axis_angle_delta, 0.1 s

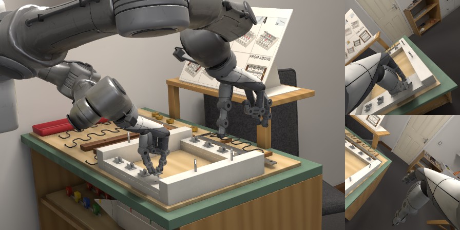R 504 -396 235, 0 0 -100, 100 -1 0, 104, tips 9 -10 133, 26 112 135, 7 113 135, -11 43 72. L 449 -142 86, 3 0 -100, -100 -1 -3, 3, tips 16 -36 134, 17 -62 136, 7 -49 67, -11 -46 60. Base. Camera -300 -1278 592, 56 79 -26, 81 -59 -5

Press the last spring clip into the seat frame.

right position: 0.0 0.0 0.0; thumb: 0.0 0.0 0.0; ring: 0.0 0.0 0.1
left position: 0.1 0.1 0.0; gripper: 0.0; thumb: 0.1 -1.3 -0.4; index: 0.2 1.1 -0.4; middle: 0.0 0.0 0.0; ring: 0.0 0.1 0.1
base: 0.0 0.0 0.0
